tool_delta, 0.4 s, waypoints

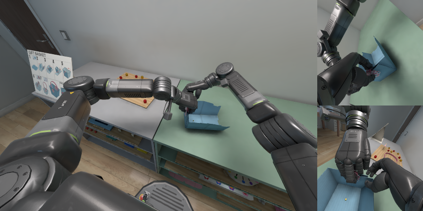R 149 413 412, -26 93 -24, -94 -19 30, 17, tips 15 31 124, 24 63 126, 6 63 125, -10 41 64, -22 40 59. L 142 421 358, 16 94 31, -99 13 10, 7, tips 15 -34 124, 24 -56 126, 6 -57 125, -10 -43 56, -22 -42 51. Base. Head 22 44. Camera 510, -1 73 69, 100 2 0

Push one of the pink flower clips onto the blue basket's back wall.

R482505495500500500501t500500500i500500500m500500500r500499502l501499501 L503502509500500500493t502482494i498511496m499506497r500500500l500500500
